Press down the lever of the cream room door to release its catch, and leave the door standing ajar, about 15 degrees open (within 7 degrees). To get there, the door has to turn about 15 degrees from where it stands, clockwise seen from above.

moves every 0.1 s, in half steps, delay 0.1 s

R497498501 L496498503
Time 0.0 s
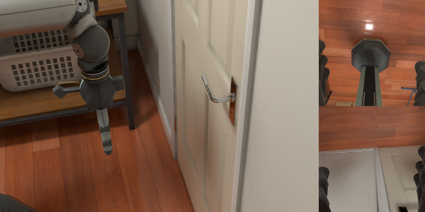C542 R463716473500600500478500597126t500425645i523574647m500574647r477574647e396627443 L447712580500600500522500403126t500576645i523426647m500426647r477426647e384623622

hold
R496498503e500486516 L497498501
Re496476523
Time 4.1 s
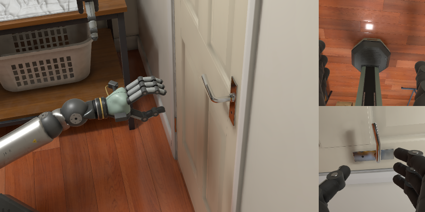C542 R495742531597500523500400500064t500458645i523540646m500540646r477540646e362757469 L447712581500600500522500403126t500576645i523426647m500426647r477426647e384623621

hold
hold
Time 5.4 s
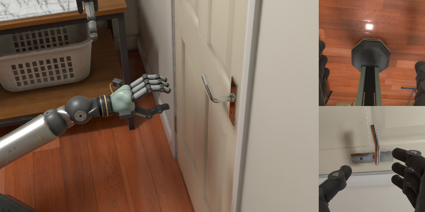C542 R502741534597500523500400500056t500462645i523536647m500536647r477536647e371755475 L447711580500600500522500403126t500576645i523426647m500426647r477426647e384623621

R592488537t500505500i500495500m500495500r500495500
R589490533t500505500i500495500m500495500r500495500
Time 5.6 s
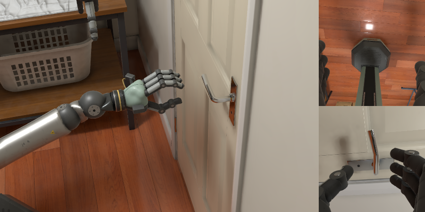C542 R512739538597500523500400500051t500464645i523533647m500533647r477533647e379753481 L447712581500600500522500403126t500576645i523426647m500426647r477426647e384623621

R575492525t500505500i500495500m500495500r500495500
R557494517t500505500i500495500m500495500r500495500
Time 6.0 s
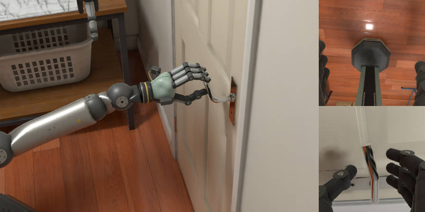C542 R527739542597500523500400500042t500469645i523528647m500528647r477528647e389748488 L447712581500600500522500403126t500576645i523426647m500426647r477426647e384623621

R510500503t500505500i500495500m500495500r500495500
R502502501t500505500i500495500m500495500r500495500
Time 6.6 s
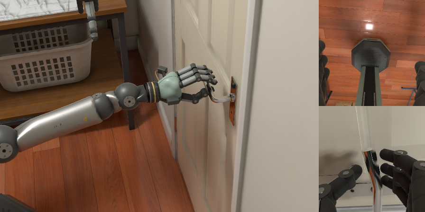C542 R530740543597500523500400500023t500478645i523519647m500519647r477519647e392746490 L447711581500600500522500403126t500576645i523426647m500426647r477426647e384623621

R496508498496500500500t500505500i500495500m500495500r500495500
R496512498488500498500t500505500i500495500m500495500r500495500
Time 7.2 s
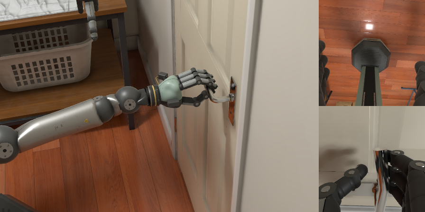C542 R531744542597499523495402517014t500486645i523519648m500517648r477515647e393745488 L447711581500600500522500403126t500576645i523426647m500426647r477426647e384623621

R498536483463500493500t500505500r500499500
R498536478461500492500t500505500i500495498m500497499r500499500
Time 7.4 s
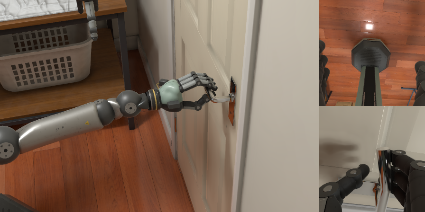C542 R531747541597499523493405529012t500489645i523520648m500519648r477517647e394744486 L447712581500600500522500403126t500576645i523426647m500426647r477426647e384623621

R499534477462500490500t500502500i500494498
R500532475462500490500t500508496i500489497m500491497r500494498
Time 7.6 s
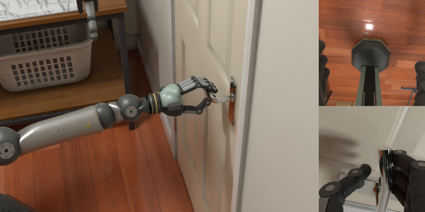C542 R531749540597499523490409539011t500491645i523521648m500520648r477518647e394744485 L447712581500600500522500403126t500576645i523426647m500426647r477426647e384623621

R501528473467500493500t500516490i500483494m500485495r500488495
R499526472471500495500t500524484i500478492m500480493r500483493
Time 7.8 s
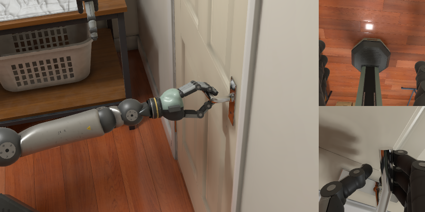C542 R532751539597499523487415551010t500493644i523522648m500520648r477518647e395743484 L447712581500600500522500403126t500576645i523426647m500426647r477426647e384623621

R497522476479500497500t500518487 L498498499
R497518480485500498500t500511493r500489496
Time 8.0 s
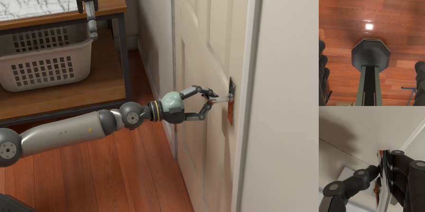C542 R532753537597499523485423562000t500505637i523512645m500515646r477510644e396742481 L447712581500600500522500403126t500576645i523426647m500426647r477426647e384623621

R494514483492502498500t500504499i500492498m500489496r500495499
R486512483t500497502i500496500m500493498r500501502e495504488
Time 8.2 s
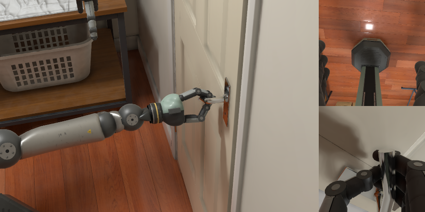C542 R532754536597500523484425565000t500506636i523510644m500515646r477505642e396742481 L447711581500600500522500403126t500576645i523426647m500426647r477426647e384623621

R474510486498504499500t500492504i500499501m500496499r500505503e487510482
R463508484499506502500t500487505i500502501m500499500r500507503
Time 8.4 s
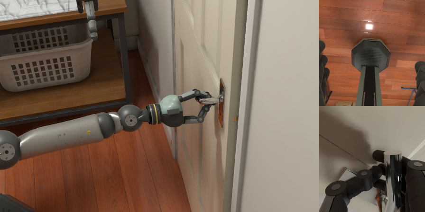C542 R530754535598500522485425565000t500504638i523512645m500515646r477507644e394743479 L447712581500600500522500403126t500576645i523426647m500426647r477426647e384623621

R449506488504508502500 L496498498
R439502491509510500500t500495502i500497499r500502500
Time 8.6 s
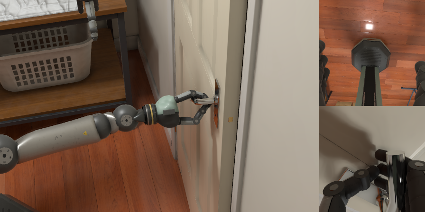C542 R527754535598500520487425565000t500500640i523514646m500515646r477510645e393744478 L447712581500600500522500403126t500576645i523426647m500426647r477426647e384623621

R431498496518512501500t500509496i500489497m500492498r500494498
R428494502526512503500t500520488i500484494m500486494r500489495
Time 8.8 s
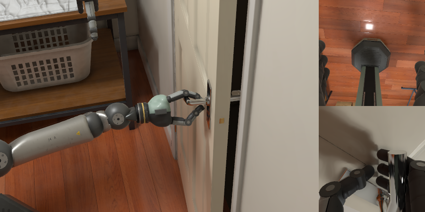C542 R522754535599500516490423563004t500494642i523516647m500516647r477513646e389747477 L447712581500600500522500403126t500576645i523426647m500426647r477426647e384623621

R430492507533510502500t500520487i500483494m500485494r500488495
R433490509536510501500t500514491i500488495m500488495r500493497
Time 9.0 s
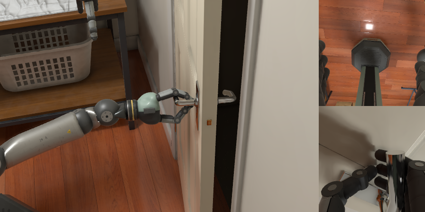C542 R512752536599501511495415553000t500503638i523510644m500513646r477506643e380752479 L447711581500600500522500403126t500576645i523426647m500426647r477426647e384623621

R440488510536510501500t500505497i500495499m500491497r500499501
R449484510536510501500t500499500i500500501m500494498r500504502
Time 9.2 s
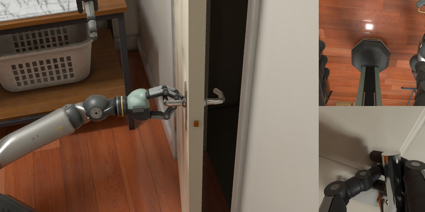C542 R505750537600500507497409541000t500505637i523505643m500514646r477503642e375755482 L447711581500600500522500403126t500576645i523426647m500426647r477426647e384623621

R457482511536508501500t500493503i500504502m500497499r500507503
R464482512536508501500t500489505i500506503m500500501r500508503
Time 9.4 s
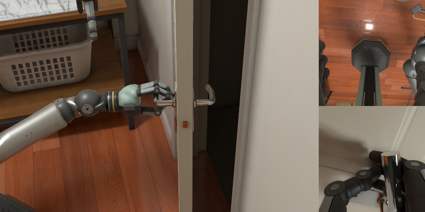C542 R501748539600500504499404528000t500503638i523507644m500514646r477506643e372757485 L447711581500600500522500403126t500576645i523426647m500426647r477426647e384623621

R472484510530506500500
R480488507523504499500t500496502i500500501m500499500r500502501
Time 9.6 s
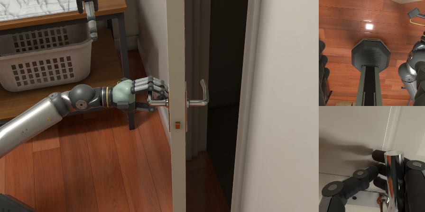C542 R497746540600500501500401516000t500497641i523512646m500514647r477511645e369758488 L447711581500600500522500403126t500576645i523426647m500426647r477426647e384623621

R487492502514502499500t500509495i500492497m500493497r500494498
R495496502507500499500t500520488i500486494m500487494r500488495
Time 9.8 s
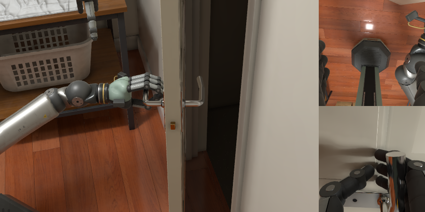C542 R496745540600500500500400509001t500495642i523513647m500514647r477512646e368758489 L447711581500600500522500403126t500576645i523426647m500426647r477426647e384623621

Rt500520488i500487494m500487495r500488495
Rt500512493i500494497m500490496r500494498
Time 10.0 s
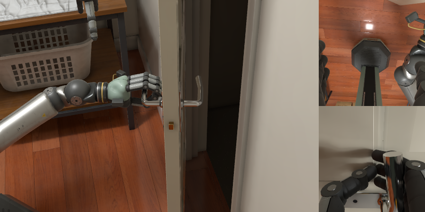C542 R496744541600500501500400507000t500502638i523505643m500513646r477505643e368758490 L447712581500600500522500403126t500576645i523426647m500426647r477426647e384623621

Rt500505497i500500501m500492497r500501500
R495496502503500499500t500491505i500512506m500503502r500513506
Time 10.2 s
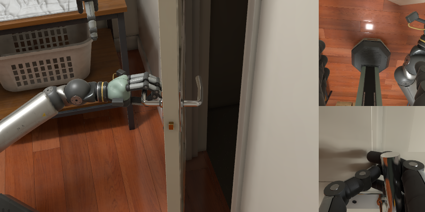C542 R496744541600500501500400507000t500504638i523503642m500514646r477502642e368758490 L447711581500600500522500403126t500576645i523426647m500426647r477426647e384623621

R492486502505500498500t500454514i500535510m500526506r500536510
R487478502508500498500t500429509i500560505m500552504r500560505e501498498
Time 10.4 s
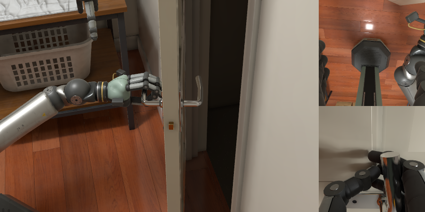C542 R495744541600500501500400505000t500499641i523510646m500516647r477510646e367758490 L447712581500600500522500403126t500576645i523426647m500426647r477426647e384623621

R484474500510500499500t500434502i500548501m500556499
R479478500t500454493i500535495m500538494r500537495
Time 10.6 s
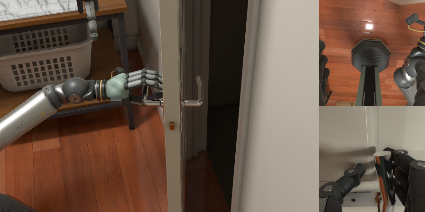C542 R494741541600500501500400502075t500457653i523547653m500550653r477547652e367758489 L447711581500600500522500403126t500576645i523426647m500426647r477426647e384623621

R472484501i500519495m500515495r500519495
R457490499500496500500m500504497
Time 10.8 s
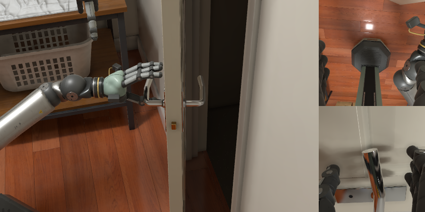C542 R492740541600500501500400500124t500431648i523566649m500573649r477568649e366759489 L447711581500600500522500403126t500576645i523426647m500426647r477426647e384623621

R443492496500492500500
R430496494500490500500i500502499
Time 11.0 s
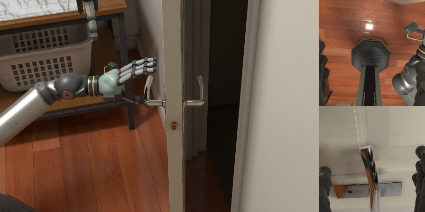C542 R488739541600500502500400500126t500426646i523572648m500574648r477572647e364759488 L447712581500600500522500403126t500576645i523426647m500426647r477426647e384623621

R424496492501488498500t500499500m500500499
R425498491501490498500
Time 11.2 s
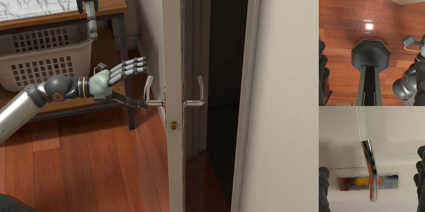C542 R479739540600500507500400500126t500424645i523574647m500574647r477574647e355761481 L447711581500600500522500403126t500576645i523426647m500426647r477426647e384623621

R434498491500492500500
R453498495500494500500
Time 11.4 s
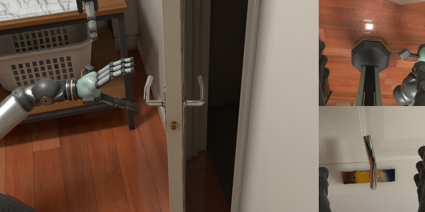C542 R473738540600500510500400500126t500424645i523574647m500574647r477574647e352761478 L447711581500600500522500403126t500576645i523426647m500426647r477426647e384623621

R470498497500496500500
R485500498
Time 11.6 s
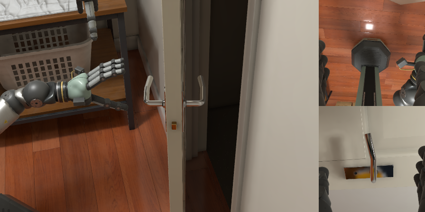C542 R467738539599500512500400500126t500424645i523574647m500574646r477574647e348761475 L447711581500600500522500403126t500576645i523426647m500426647r477426647e384623621

hold
hold
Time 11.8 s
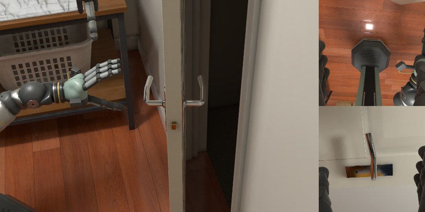C542 R466739539599500513500400500126t500424645i523574647m500574646r477574647e347761474 L447712581500600500522500403126t500576645i523426647m500426647r477426647e384623621

hold
hold
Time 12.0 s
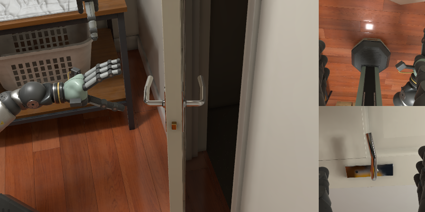C542 R466739539599500513500400500126t500424645i523574647m500574646r477574647e347761474 L447712581500600500522500403126t500576645i523426647m500426647r477426647e384623621

hold
hold
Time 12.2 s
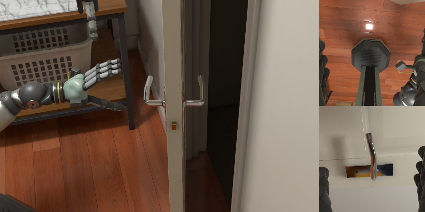C542 R466739539599500513500400500126t500424645i523574647m500574646r477574647e347761474 L447712581500600500522500403126t500576645i523426647m500426647r477426647e384623621

hold
hold
